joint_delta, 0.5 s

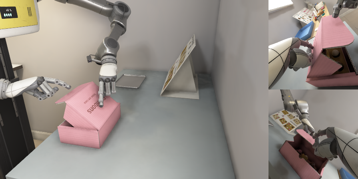R joints -39 28 -36 132 -27 -8 26, 320 -124 121, 56 32 -77, 66 39 64, 0, tips 27 85 102, 31 119 131, 6 43 70, -11 41 64. L joints 58 46 -101 115 3 -23 61, 470 -11 89, 7 -19 -98, -34 92 -21, 0, tips 27 -86 102, 31 -120 131, 6 -43 70, -10 -41 63. Torso joints 833. Base. Camera 773 -688 431, -25 89 -38, 97 26 -2

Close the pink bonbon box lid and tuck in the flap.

R525474514426515542492500t500500500i500500500m500500499r500500500 L495498500496498501498500t500501501i501503501m500500499r500500500 B500500500
